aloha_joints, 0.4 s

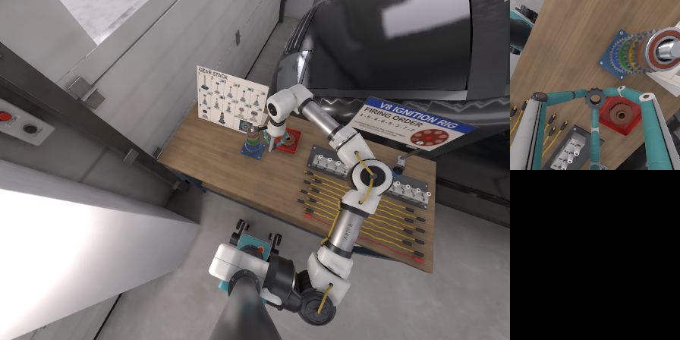R joints 122 9 -105 69 -65 88 -126, 593 84 168, 0 0 -100, 100 5 0, 35, tips 0 -23 198, 21 13 199, -21 12 198. Torso joints 230. Camera 168 16 926, 33 13 -93, 35 -94 0
[2.127, 0.158, -1.831, 1.211, -1.140, 1.539, -2.197, 0.20, 0.000, -0.023, 0.198, 0.021, 0.013, 0.199, -0.021, 0.012, 0.198, 0.230]

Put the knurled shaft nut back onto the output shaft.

[2.173, -0.030, -1.753, 0.890, -1.108, 1.705, -2.609, 0.11, 0.000, -0.003, 0.192, -0.006, -0.003, 0.188, 0.006, -0.003, 0.187, 0.230]
